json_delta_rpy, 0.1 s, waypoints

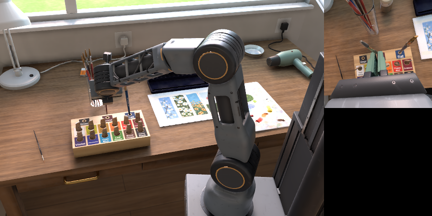R 456 -276 163, 19 -65 -73, -96 -28 0, 5. Base. Camera 256 614 794, 1 -79 -61, -100 -3 3

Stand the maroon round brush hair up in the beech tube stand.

{"arm": {"position": {"x": -0.4, "y": -1.5, "z": -12.2}, "rotation": {"roll": -0.3, "pitch": 0.0, "yaw": -0.1}, "grip": 0.00}, "base": {"forward": 0.1, "left": 0.0, "turn_left": -0.1}}
